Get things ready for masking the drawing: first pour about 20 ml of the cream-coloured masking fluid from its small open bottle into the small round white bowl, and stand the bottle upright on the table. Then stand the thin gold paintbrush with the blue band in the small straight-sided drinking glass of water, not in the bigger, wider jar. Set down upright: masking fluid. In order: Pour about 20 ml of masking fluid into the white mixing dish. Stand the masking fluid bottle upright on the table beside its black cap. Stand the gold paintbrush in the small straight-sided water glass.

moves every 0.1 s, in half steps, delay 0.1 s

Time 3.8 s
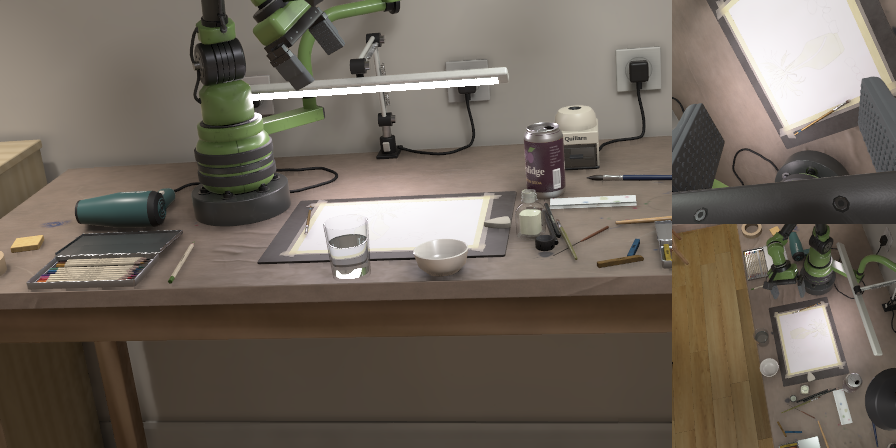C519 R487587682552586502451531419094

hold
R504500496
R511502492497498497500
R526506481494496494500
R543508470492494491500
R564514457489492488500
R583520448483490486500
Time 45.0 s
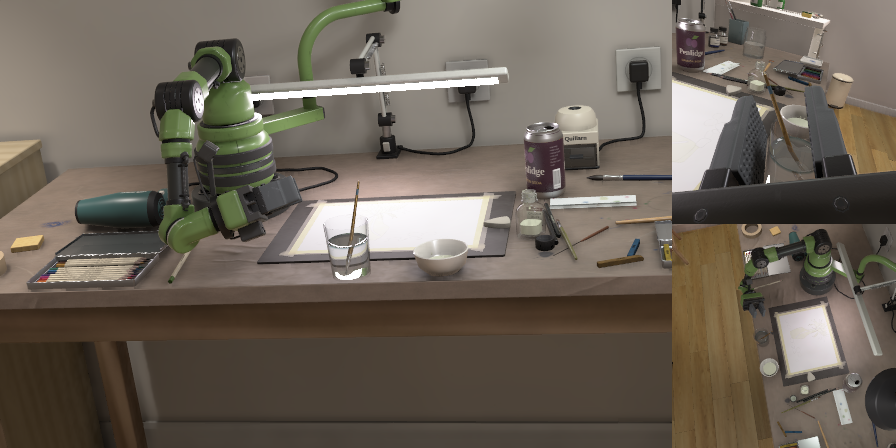C519 R473625651597477508499462407030

hold
hold
hold
hold
hold
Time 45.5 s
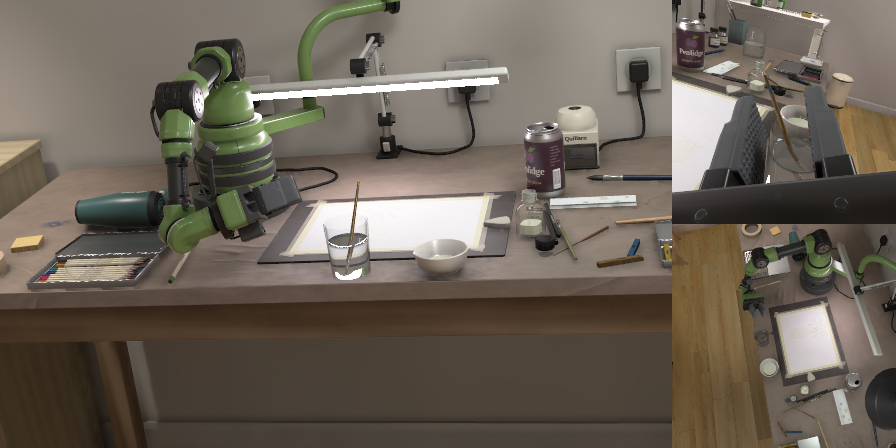C519 R473625651597477508499462407030

hold
hold
hold
hold
hold
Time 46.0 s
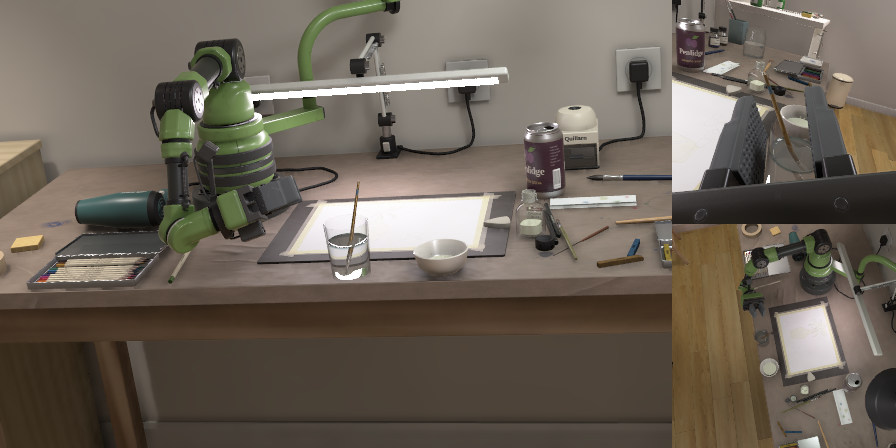C519 R473625651597477508499462407030

done
